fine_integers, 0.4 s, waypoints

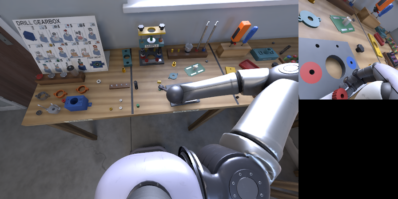R 383 -207 42, 0 1 -100, 50 -87 -1, 16, tips 10 24 104, 20 52 105, 5 51 103, -9 36 47. Base. Head -6 63. Camera 112 -7 614, 45 -5 -89, -10 -99 0
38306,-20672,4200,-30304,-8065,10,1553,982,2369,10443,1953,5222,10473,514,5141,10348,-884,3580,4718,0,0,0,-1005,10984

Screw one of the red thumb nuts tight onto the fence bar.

38394,-20606,4170,-29962,9356,-58,158,1557,3684,10042,1884,4648,10345,510,5012,10268,-880,3539,4753,33,-41,1,-988,10956
